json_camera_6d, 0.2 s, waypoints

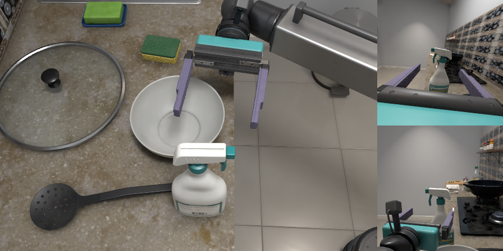R 49 -21 674, -21 85 -48, -98 -16 15, 128. Camera 779, -4 -50 -86
{"arm": {"position": [0.049, -0.021, 0.674], "rotation": [-0.052, -0.500, -0.864, -0.976, -0.160, 0.151], "gripper": 0.128}}

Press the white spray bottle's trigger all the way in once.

{"arm": {"position": [0.054, -0.036, 0.681], "rotation": [-0.052, -0.500, -0.864, -0.970, -0.182, 0.163], "gripper": 0.128}}
